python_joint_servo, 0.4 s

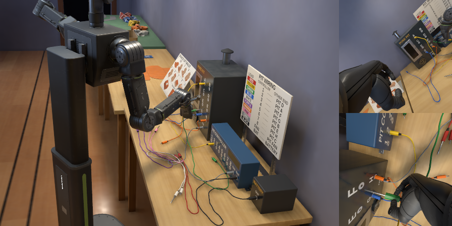R joints 4 7 -8 100 16 -65 157, 546 -155 165, 85 45 -27, -18 -22 -96, 2, tips 14 27 91, 15 47 92, 6 38 52, -9 36 47, -18 35 43. L joints 25 106 -54 135 21 -6 64, 401 300 353, 29 -17 -94, -82 47 -34, 13, tips 14 -22 90, 14 -58 92, 5 -37 62, -8 -34 55, -18 -33 50. Torso joints 933. Base. Camera -832 -1374 994, 64 65 -42, 73 -68 5
right.servo_j([0.064, 0.129, -0.140, 1.742, 0.285, -1.137, 2.733])
right.gripper.move(0.002)
right.move_thumb(0.014, 0.027, 0.091)
right.move_index(0.015, 0.047, 0.092)
right.move_middle(0.006, 0.038, 0.052)
right.move_ring(-0.009, 0.036, 0.047)
right.move_little(-0.018, 0.035, 0.043)
left.servo_j([0.433, 1.857, -0.940, 2.357, 0.360, -0.113, 1.109])
left.gripper.move(0.013)
left.move_thumb(0.014, -0.022, 0.090)
left.move_index(0.014, -0.058, 0.092)
left.move_middle(0.005, -0.037, 0.062)
left.move_ring(-0.008, -0.034, 0.055)
left.move_little(-0.018, -0.033, 0.050)
torso.move(0.933)
base.move(0.000, 0.000, 0.000)

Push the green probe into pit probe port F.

right.servo_j([0.111, 0.126, -0.118, 1.706, 0.329, -1.210, 2.746])
right.gripper.move(0.000)
right.move_thumb(0.015, 0.037, 0.086)
right.move_index(0.017, 0.039, 0.088)
right.move_little(-0.018, 0.035, 0.044)
left.servo_j([0.437, 1.858, -0.944, 2.358, 0.358, -0.113, 1.110])
left.move_thumb(0.014, -0.021, 0.090)
left.move_middle(0.005, -0.036, 0.062)
